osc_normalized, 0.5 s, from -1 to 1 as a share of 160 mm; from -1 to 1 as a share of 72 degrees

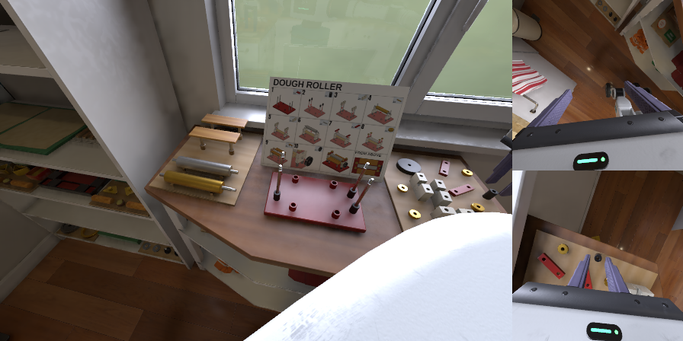R 108 -843 925, -8 -14 -99, -87 49 0, 36. L 360 340 1063, 0 0 -100, 13 -99 0, 128. Head -30 45. Camera 141 -41 1360, 61 -35 -71, -50 -87 0

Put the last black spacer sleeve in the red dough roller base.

[-0.012, -0.005, -0.050, 0.000, 0.000, 0.000, 0.44, 0.000, 0.000, 0.000, 0.000, 0.000, 0.000, -1.00, 0.000, 0.000]
